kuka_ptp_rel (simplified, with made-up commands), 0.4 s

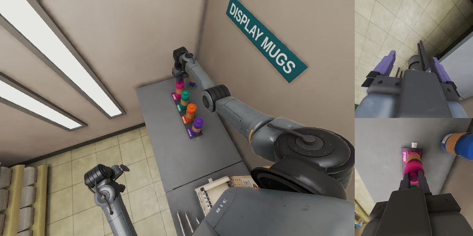R joints 48 20 15 34 -12 -85 -1, 625 -505 1011, 0 0 -100, -20 -98 0, 24. L joints 2 1 -13 101 5 -102 9, 431 167 969, 0 0 -100, 0 -100 0, 94. Torso joints 626. Base. Head -46 65. Camera 202 -43 1736, 29 -30 -91, -72 -70 0

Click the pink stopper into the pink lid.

R: PTP_REL {A1 -0.36, A2 -0.09, A3 0.01, A4 0.69, A5 -0.10, A6 -0.24, A7 0.14}
R: GRIP(40.7)
L: PTP_REL {A1 -0.04, A2 0.00, A3 0.00, A4 -0.05, A5 0.00, A6 0.08, A7 -0.01}
